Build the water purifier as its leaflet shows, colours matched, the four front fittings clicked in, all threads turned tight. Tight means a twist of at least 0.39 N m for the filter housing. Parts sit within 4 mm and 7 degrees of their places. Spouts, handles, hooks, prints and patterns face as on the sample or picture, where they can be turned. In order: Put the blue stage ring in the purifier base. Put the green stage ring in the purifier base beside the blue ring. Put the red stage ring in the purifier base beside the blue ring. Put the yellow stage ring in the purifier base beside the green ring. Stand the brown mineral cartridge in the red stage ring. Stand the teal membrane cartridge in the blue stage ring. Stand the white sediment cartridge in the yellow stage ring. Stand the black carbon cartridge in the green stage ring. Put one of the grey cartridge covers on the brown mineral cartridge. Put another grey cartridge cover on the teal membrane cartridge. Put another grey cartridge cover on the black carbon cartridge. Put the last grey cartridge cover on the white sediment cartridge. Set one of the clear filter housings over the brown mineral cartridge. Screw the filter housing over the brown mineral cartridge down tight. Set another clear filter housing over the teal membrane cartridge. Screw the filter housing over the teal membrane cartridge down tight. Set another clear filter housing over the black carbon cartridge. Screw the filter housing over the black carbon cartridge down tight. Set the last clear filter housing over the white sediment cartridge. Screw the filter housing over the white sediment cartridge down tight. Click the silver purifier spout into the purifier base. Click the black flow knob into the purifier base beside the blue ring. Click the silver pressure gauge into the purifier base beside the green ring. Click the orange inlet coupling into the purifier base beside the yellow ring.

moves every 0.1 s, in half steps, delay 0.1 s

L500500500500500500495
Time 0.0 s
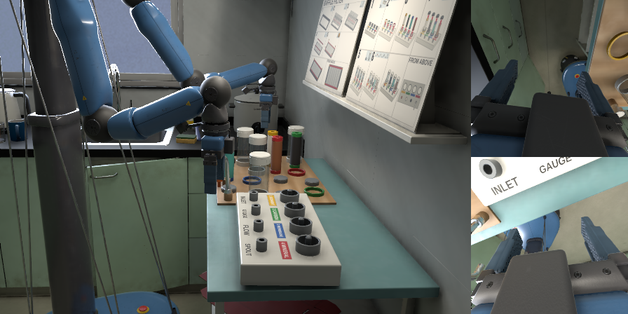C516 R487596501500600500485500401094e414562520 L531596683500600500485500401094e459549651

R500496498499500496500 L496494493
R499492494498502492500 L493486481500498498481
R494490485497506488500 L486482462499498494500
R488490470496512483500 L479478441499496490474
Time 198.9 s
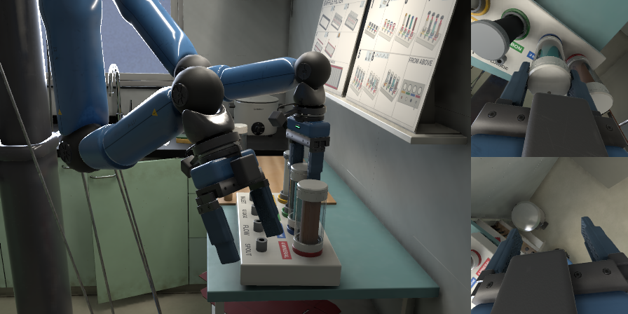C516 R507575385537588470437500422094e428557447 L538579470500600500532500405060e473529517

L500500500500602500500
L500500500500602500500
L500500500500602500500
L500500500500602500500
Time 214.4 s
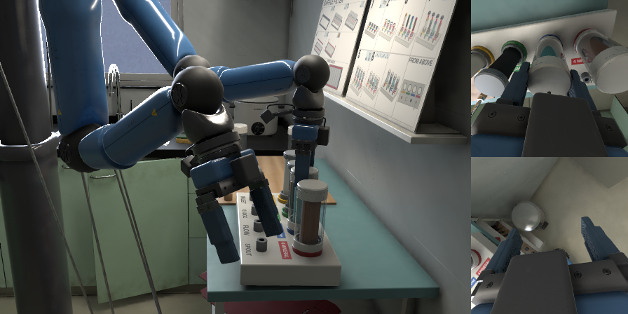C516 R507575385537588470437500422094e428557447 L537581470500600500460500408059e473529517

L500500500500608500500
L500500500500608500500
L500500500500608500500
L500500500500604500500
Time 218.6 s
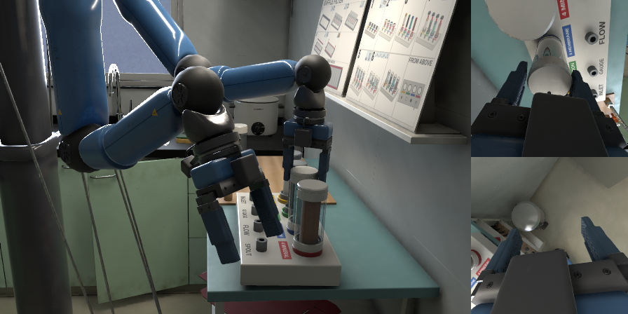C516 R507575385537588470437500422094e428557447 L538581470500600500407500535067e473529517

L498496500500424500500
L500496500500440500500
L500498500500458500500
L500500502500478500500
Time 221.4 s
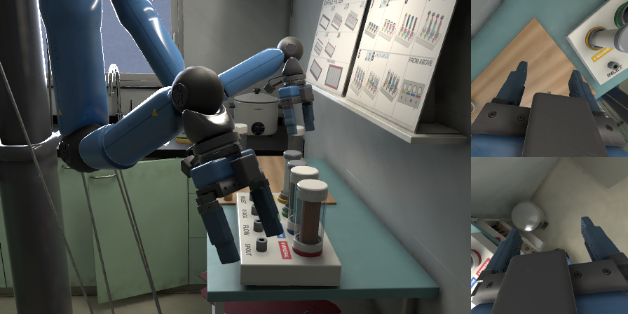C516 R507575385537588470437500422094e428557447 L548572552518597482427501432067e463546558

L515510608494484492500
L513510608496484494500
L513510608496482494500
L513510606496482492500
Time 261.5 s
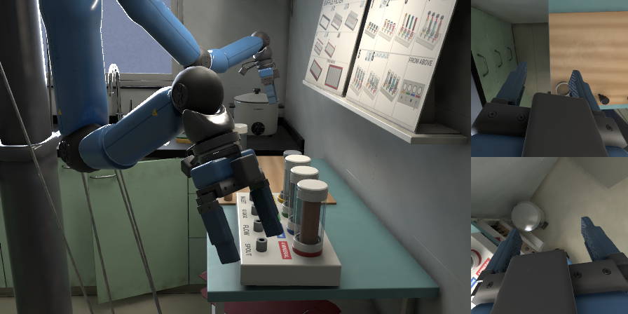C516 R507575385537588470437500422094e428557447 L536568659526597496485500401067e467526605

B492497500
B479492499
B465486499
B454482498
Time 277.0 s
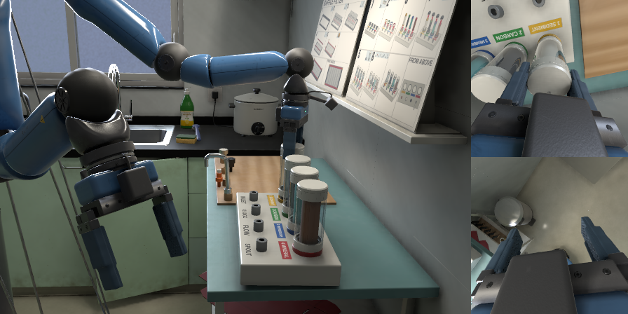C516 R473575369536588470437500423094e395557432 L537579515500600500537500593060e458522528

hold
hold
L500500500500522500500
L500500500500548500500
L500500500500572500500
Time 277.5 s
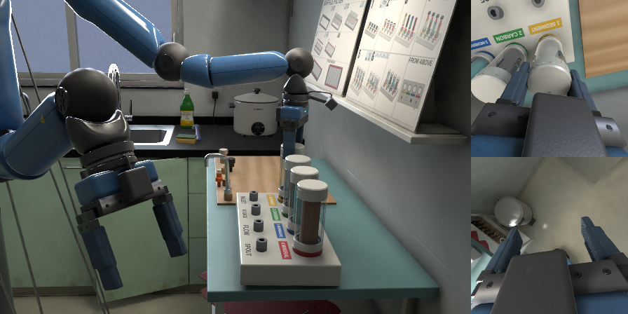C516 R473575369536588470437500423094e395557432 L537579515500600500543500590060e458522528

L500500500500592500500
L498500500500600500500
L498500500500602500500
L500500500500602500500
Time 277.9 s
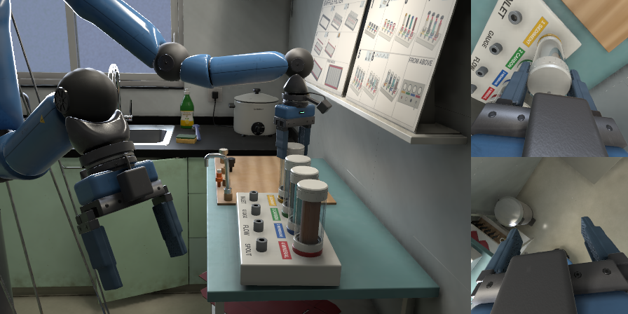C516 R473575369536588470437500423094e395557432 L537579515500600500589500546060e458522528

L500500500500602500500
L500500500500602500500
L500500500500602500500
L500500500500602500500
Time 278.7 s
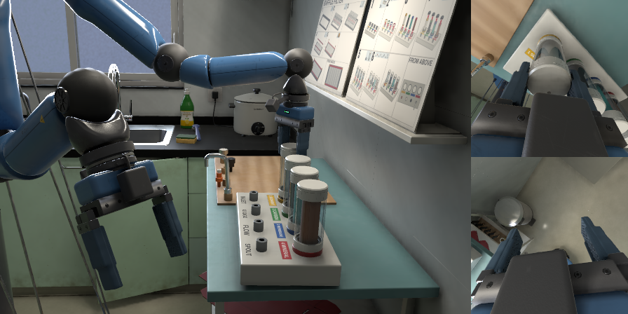C516 R473575369536588470437500423094e395557432 L537579515500600500547500411060e458522528

L500500500500602500500
L500500500500602500500
L500500500500602500500
L500500500500602500500
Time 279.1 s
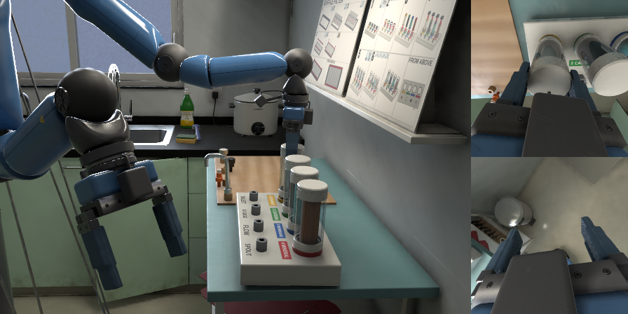C516 R473575369536588470437500423094e395557432 L537579515500600500471500404060e458522528

L500500500500602500500
L500500500500602500500
L500500500500602500500
L500500500500602500500
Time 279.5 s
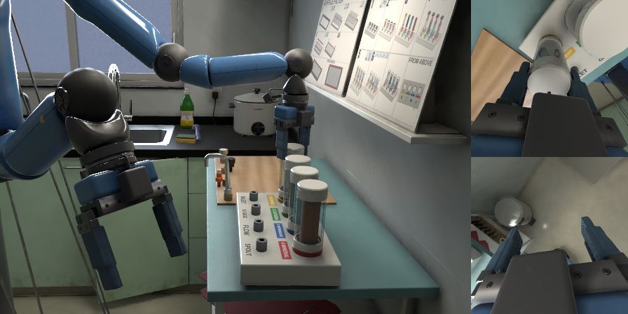C516 R473575369536588470437500423094e395557432 L537580515500600500412500453060e458522528

L500500500502602500500
L500500500502602500500
L500500500500600500500
L500500500500600500500
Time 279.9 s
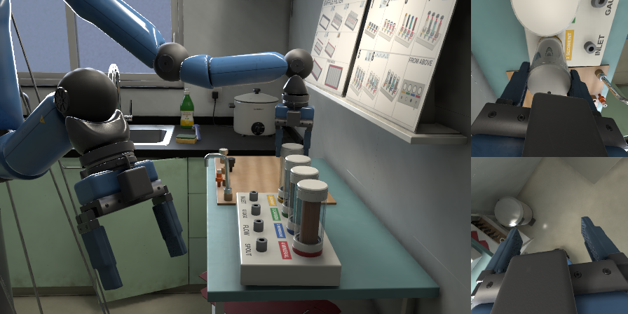C516 R473575369536588470437500423094e395557432 L537580515500600500404500529060e458522528

L500500500500602500500
L498500500500604500500
L498500500500598500510
L498500500500580500507
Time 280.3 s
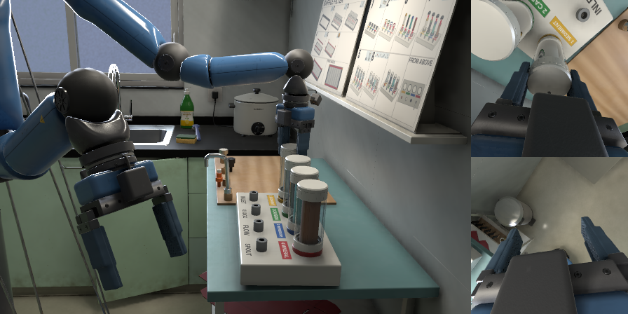C516 R473575369536588470437500423094e395557432 L537580515500600500452500588060e458522528

L498500500500558500500
L500500500500530500500
L500498500
hold
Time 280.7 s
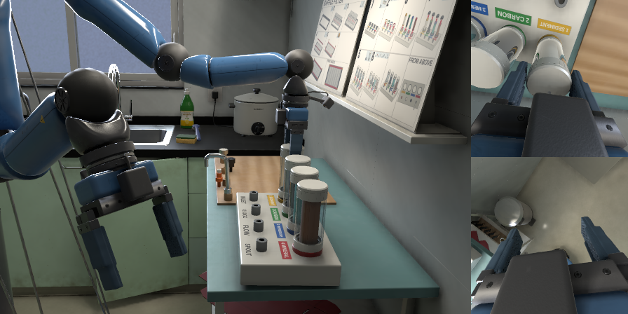C516 R473575369536588470437500423094e395557432 L537580515500600500495500600067e458522528

L500500500500500500500
hold
hold
L500498500500478498500
L498498500500452498500
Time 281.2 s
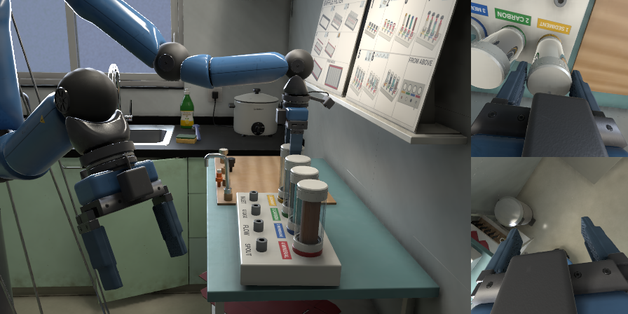C516 R473575369536588470437500423094e395557432 L537580515500600500496500600067e458522528

L498500500500428500500
L500500500500410500500
L500500500500400500500
L500500500500398500500
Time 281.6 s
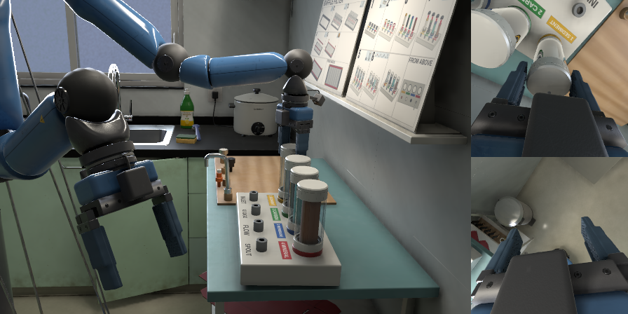C516 R473575369536588470437500423094e395557432 L537580515500600500447500585067e458522528

L500500500500398500500
L500498500500398500500
L498498500500398500500
L498498500500398500500
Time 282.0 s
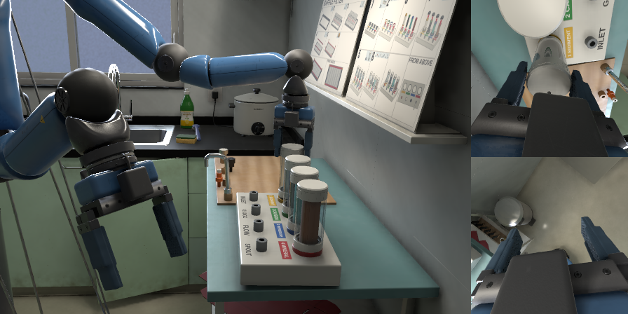C516 R473575369536588470437500423094e395557432 L537580515500600500403500522067e458522528

L500500500500398500500
L500500500500400500500
L500500500500400500500
L500500500500398500500
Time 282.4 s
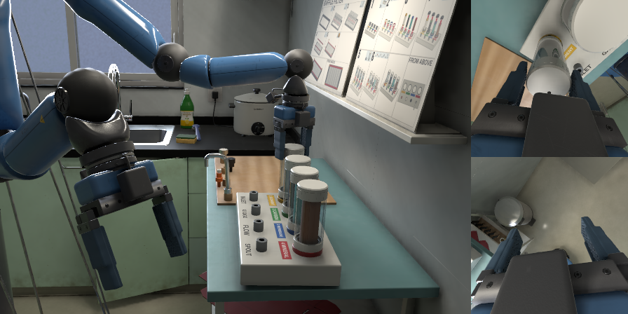C516 R473575369536588470437500423094e395557432 L537580515500600500415500447067e458522528

L500498500500398500500
L500498500500398500500
L500500500500398500500
L500500502500398500500
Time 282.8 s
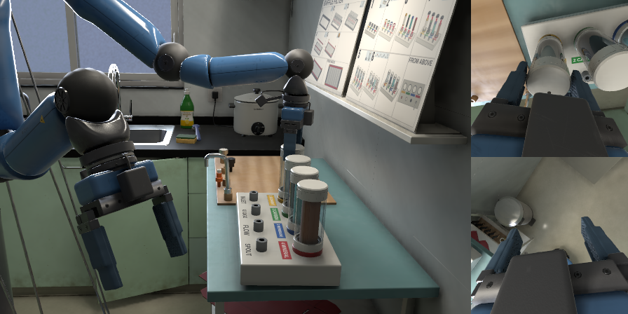C516 R473575369536588470437500423094e395557432 L537580515500600500477500403067e458522528

L498498502500398498500
L498500500500398498500
L500500500500398500500
L500498500498398500500
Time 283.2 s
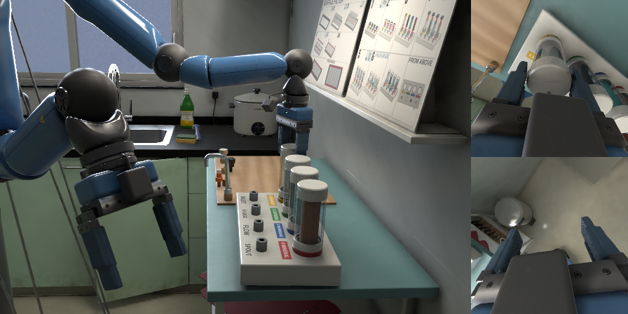C516 R473575369536588470437500423094e395557432 L537580515500600500552500415067e458522528

L500498500500400500500
L500500500500400500500
L500500500500398500500
L498500500500398500500
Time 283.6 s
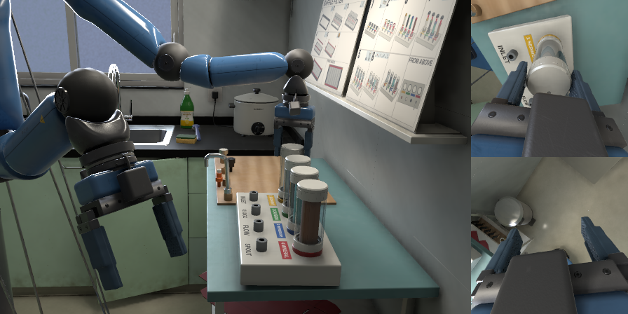C516 R473575369536588470437500423094e395557432 L537580515500600500597500476067e458522528

L500498500500398500500
L500500500500398500500
L500500500500398498500
L498500500500402498483
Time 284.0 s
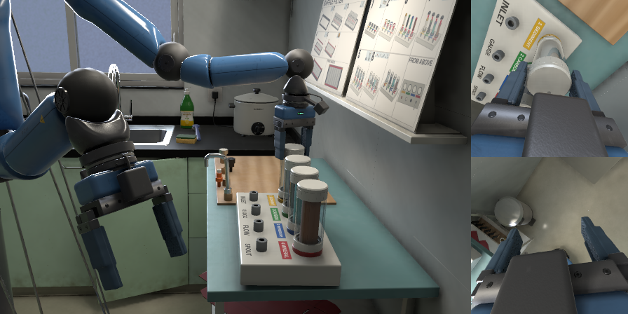C516 R473575369536588470437500423094e395557432 L537580515500600500586500552067e458522528

L500498500500420500500
L500498500500444500500
L500500500500470500500
hold
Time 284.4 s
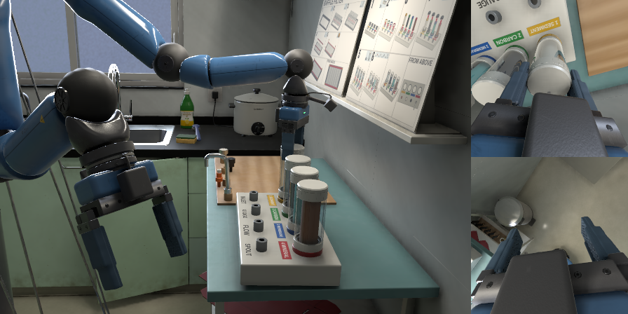C516 R473575369536588470437500423094e395557432 L537580515500600500541500591060e458522528

hold
hold
hold
L500500500500522500500
L500500500500548500500
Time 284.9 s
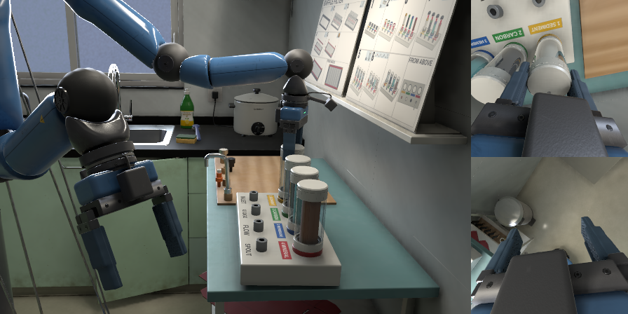C516 R473575369536588470437500423094e395557432 L537580515500600500537500593060e458522528

L500500500500572500500
L500500500500592500500
L500500500500600500500
L500500500500602500500
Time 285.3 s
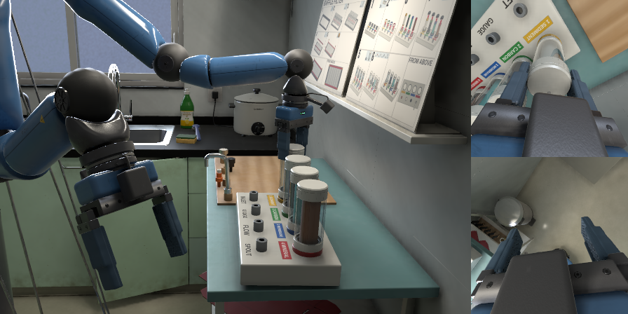C516 R473575369536588470437500423094e395557432 L537580515500600500578500562060e458522528

L500500500500602500500
L500500500500602500500
L500500500500602500500
L500500500500600500500
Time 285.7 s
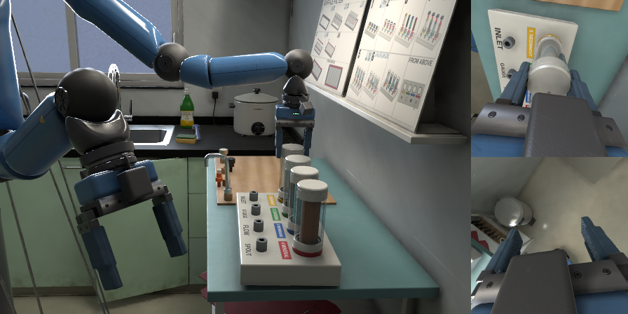C516 R473575369536588470437500423094e395557432 L537580515500600500599500489060e458522528

L500500500500602500500
L498500500500602500500
L498500500500602500500
L498500500500602500500
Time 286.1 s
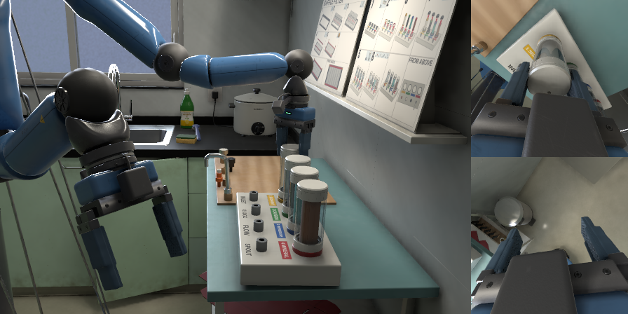C516 R473575369536588470437500423094e395557432 L537580515500600500563500422060e458522528

L498500500500602500500
L498500500500602500500
L498500500500602500500
L498500500500602500500
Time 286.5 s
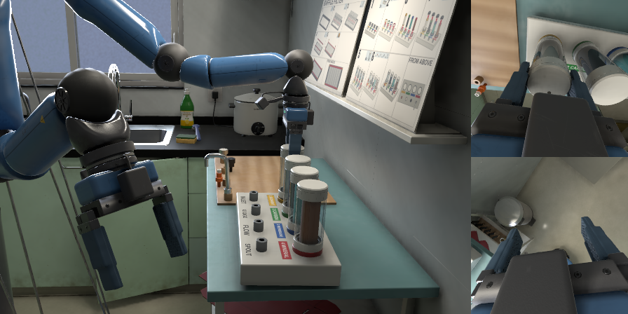C516 R473575369536588470437500423094e395557432 L537580515500600500490500401060e458522528

L498500500500602500500
L498500500500602500500
L498500500500602500500
L498500500500602500500
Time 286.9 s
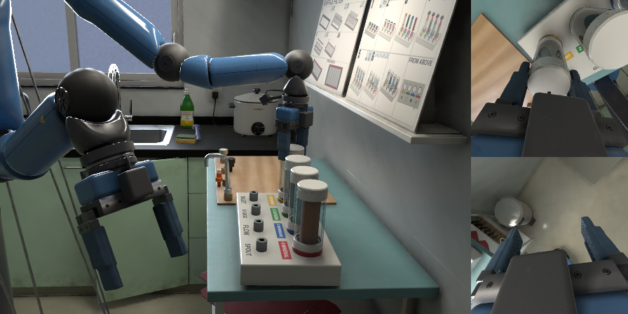C516 R473575369536588470437500423094e395557432 L537580515500600500423500437060e458522528

L500500500500600500500
L500500500500602500500
L500500500500602500500
L500500500500602500500
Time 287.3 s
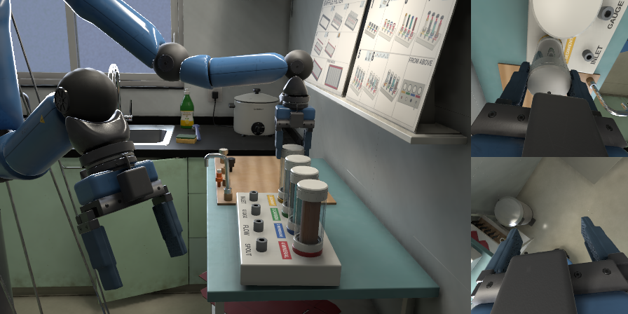C516 R473575369536588470437500423094e395557432 L537580515500600500400500510060e458522528

L500500500500602500500
L500500500500602500500
L500500500500602500500
L500500500500598500510
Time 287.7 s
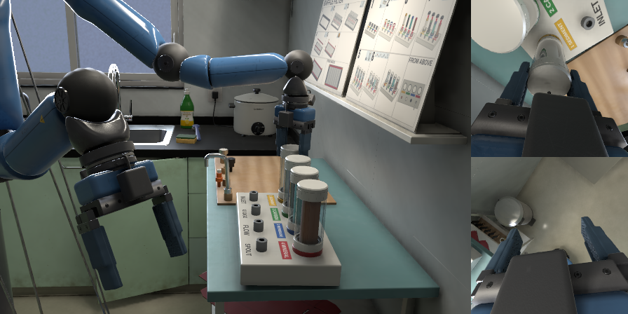C516 R473575369536588470437500423094e395557432 L537580515500600500436500577060e458522528

L500500500500580500507
L500500500500558500500
L500500500500530500500
L500500500500510500500
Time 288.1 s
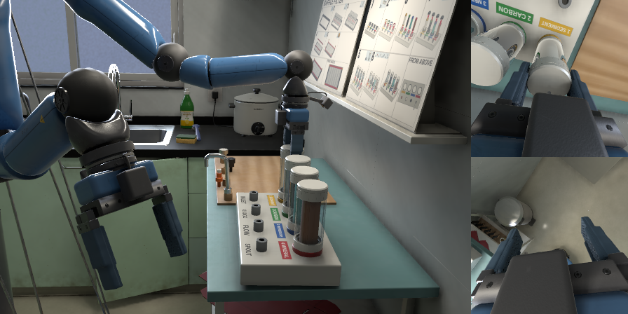C516 R473575369536588470437500423094e395557432 L537580515500600500492500600060e458522528

hold
hold
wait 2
L500498500500478500500
L500498500500452500500
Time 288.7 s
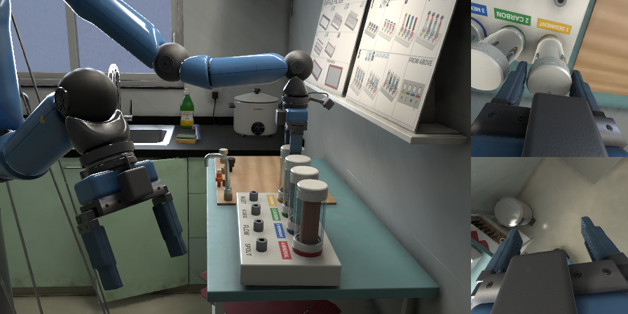C516 R473575369536588470437500423094e395557432 L537581515500600500496500600067e458522528

L500500500500428500500
L498500500500408500500
L498500500500400500500
L500500500500398500500
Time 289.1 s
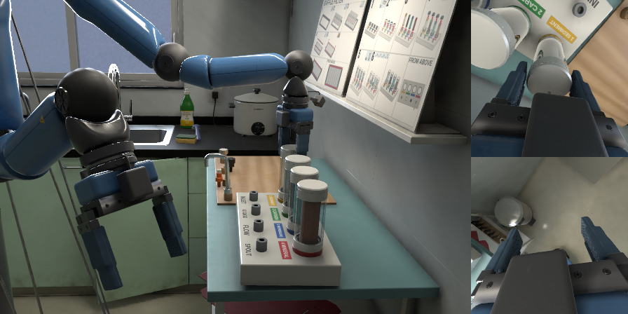C516 R473575369536588470437500423094e395557432 L537580515500600500447500585067e458522528

L500498500500398500500
L500498500500398500500
L500500500500398500500
L500500500500398500500
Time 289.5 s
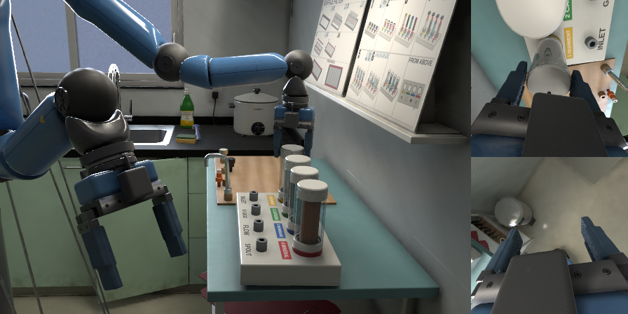C516 R473575369536588470437500423094e395557432 L537580515500600500403500522067e458522528

L500500500500398500500
L498500500500398500500
L498498500500398500500
L500498500500400500500
